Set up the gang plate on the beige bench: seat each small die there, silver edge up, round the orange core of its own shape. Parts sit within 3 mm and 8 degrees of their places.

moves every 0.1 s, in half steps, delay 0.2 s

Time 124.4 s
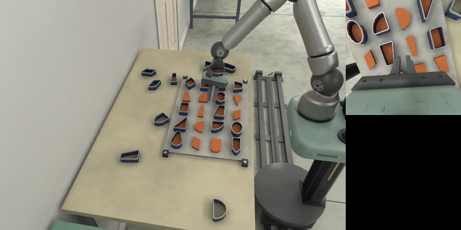C544 R532712496487595472408499540014e610599522

R434502590514488497500
R434502592514490497500
R434502590514490497500
R434502590514488497500
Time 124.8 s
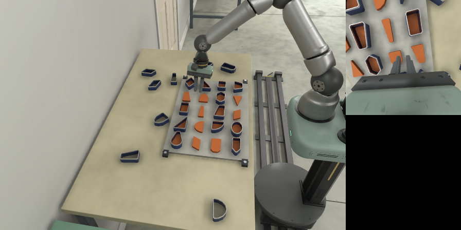C544 R517712516492598481405498531014e601608527

R433502588514488497500
R434502590513490495500
R432502591513490495500
R437504583514488497500
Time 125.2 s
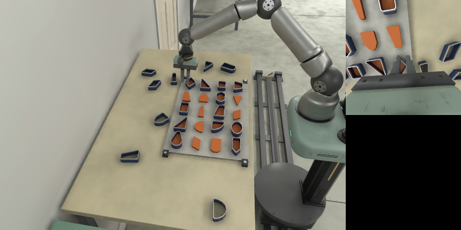C544 R501712538497600491402499522014e587623531

R447508571512490498500
R458512555508494498500
R470518536506496499500
R483516519504496499500
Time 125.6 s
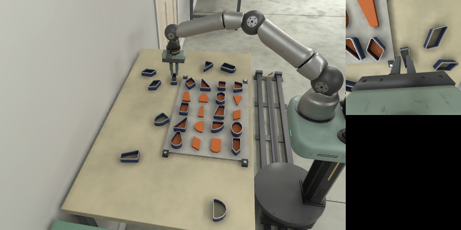C544 R489714554500600498401500515014e574640530

R493512507
R498508502
hold
hold
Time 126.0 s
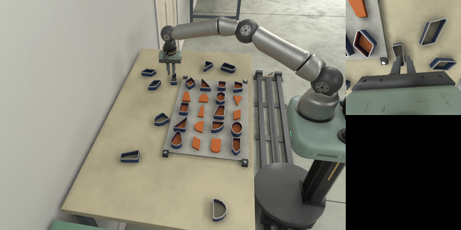C544 R486717557500600500401500513014e572645529

hold
R500520500
R500538500
R500538500
R500524500
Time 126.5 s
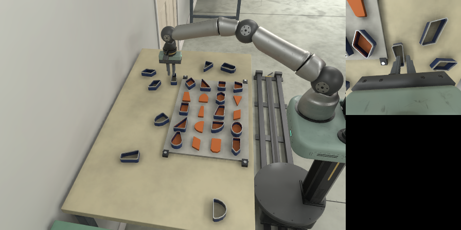C544 R487720557500600500401500513014e571647530

R500514500
hold
hold
R500498500500500500486
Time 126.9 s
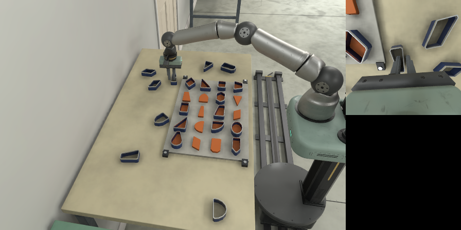C544 R486725557500600500401500513014e571648530

hold
hold
hold
R500496500
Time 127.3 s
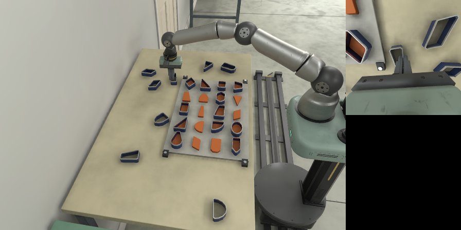C544 R487725557500600500401500513001e571648530

R500482500
R500466498
R506454487
R513448473500502500500
R523454453500504500500
